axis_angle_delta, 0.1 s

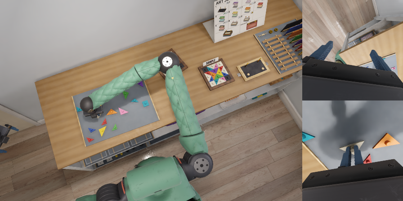R 592 193 825, 0 0 -100, -17 -98 0, 11. L 559 632 1044, 0 0 -100, 74 -67 0, 110. Camera 102 7 2222, 30 -12 -95, -38 -92 -1

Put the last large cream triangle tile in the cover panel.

right position: 0.0 0.0 0.5; rotation: 0.28 -0.96 -0.07 0.1; gripper: 0.0
left position: 0.0 0.0 0.0
